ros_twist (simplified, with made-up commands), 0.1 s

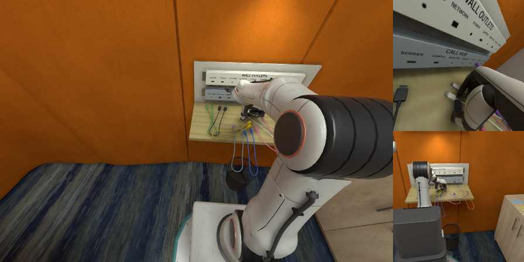R 638 -110 878, 9 -5 -99, 61 -79 9, 3, tips 24 49 154, 26 85 157, 9 62 106, -14 57 94, -30 56 84. Base. Camera 19 162 1419, 67 4 -74, 7 -100 0

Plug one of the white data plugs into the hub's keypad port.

twist: {linear: {x: 0.000, y: 0.000, z: 0.000}, angular: {x: 0.00, y: 0.00, z: 0.00}}
gripper: {position: 0.002}
thumb: {thumb_x: -0.006, thumb_y: 0.018, thumb_z: -0.001}
index: {index_x: 0.004, index_y: -0.022, index_z: 0.005}
middle: {middle_x: 0.000, middle_y: 0.000, middle_z: 0.000}
ring: {ring_x: 0.000, ring_y: 0.000, ring_z: 0.000}
little: {little_x: 0.000, little_y: 0.000, little_z: 0.000}
cmd_vel: {linear: {x: 0.000, y: 0.000}, angular: {z: 0.00}}
